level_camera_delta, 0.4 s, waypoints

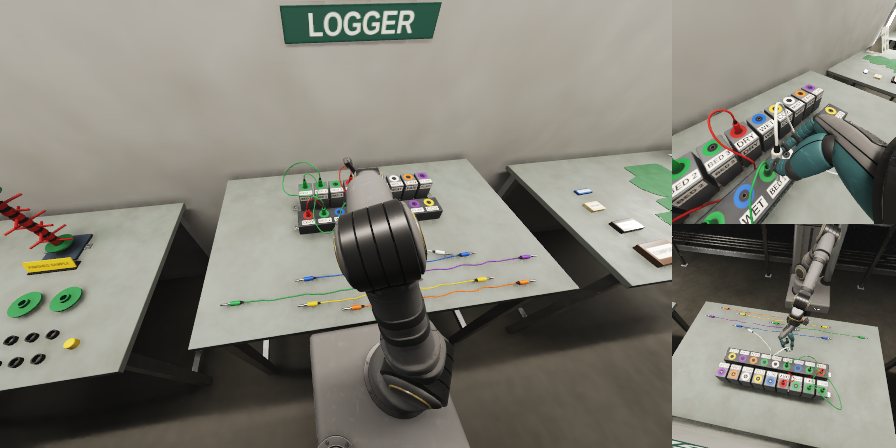R 77 512 568, -45 78 44, 84 19 51, 2, tips 13 30 105, 13 52 106, 6 38 54. Base. Camera 1545, 0 77 64, 100 0 0

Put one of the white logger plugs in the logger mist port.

R544516533523479491498t501514495i503484494m500500499 B500500500
